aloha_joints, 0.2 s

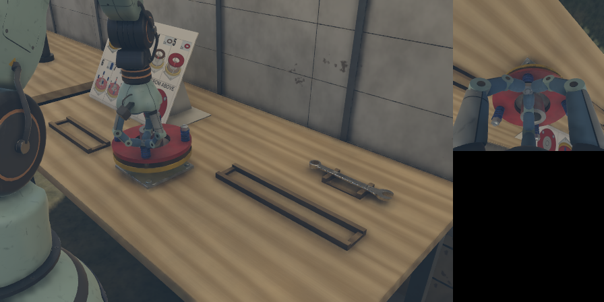R joints -32 23 122 -8 30 -59, 333 218 107, 0 0 -100, -13 99 0, 12, tips 0 -14 132, 11 7 132, -12 8 132. Torso joints 285. Base. Camera -112 -504 544, 61 63 -48, 72 -70 0
[-0.557, 0.396, 2.125, -0.133, 0.517, -1.033, 0.08, 0.000, -0.014, 0.132, 0.011, 0.007, 0.132, -0.012, 0.008, 0.132, 0.285, 0.000, 0.000, 0.000]

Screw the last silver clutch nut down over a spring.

[-0.557, 0.394, 2.129, -0.133, 0.515, -0.528, 0.00, 0.000, -0.009, 0.128, 0.000, 0.001, 0.124, -0.004, 0.002, 0.126, 0.285, 0.000, 0.000, 0.000]
